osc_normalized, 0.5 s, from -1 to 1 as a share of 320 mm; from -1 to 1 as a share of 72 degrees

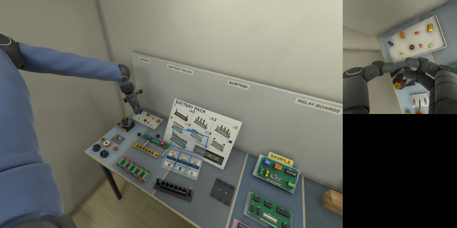R 649 -832 145, 24 -26 -93, -95 16 -29, 19, tips 0 -21 159, 15 20 160, -15 19 160. Base. Camera -146 -382 845, 53 -54 -65, -71 -70 1

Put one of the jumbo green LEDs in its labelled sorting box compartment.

[0.035, -0.035, -0.091, -0.039, 0.112, 0.398, 0.76, 0.000, 0.000, 0.000, 0.000, 0.000, 0.000, 0.000, 0.000, 0.000, 0.000, 0.000, 0.000]
